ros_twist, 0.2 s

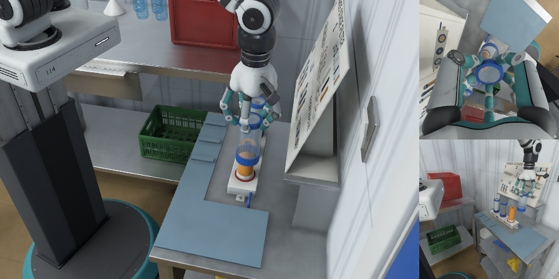R 653 82 281, 1 -1 -100, -99 13 -1, 52, tips 0 -33 146, 32 -10 146, 20 28 146, -21 28 146, -32 -11 146. Base. Camera 920 -559 807, -39 66 -65, 86 50 -1

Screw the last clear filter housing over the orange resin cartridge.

twist: {linear: {x: -0.087, y: 0.177, z: 0.128}, angular: {x: 0.03, y: 0.02, z: 0.30}}
gripper: {position: 0.038}
thumb: {thumb_x: 0.000, thumb_y: 0.000, thumb_z: 0.000}
index: {index_x: 0.000, index_y: 0.000, index_z: 0.000}
middle: {middle_x: 0.000, middle_y: 0.000, middle_z: 0.000}
ring: {ring_x: 0.000, ring_y: 0.000, ring_z: 0.000}
little: {little_x: 0.000, little_y: 0.000, little_z: 0.000}
cmd_vel: {linear: {x: 0.000, y: 0.000}, angular: {z: 0.00}}
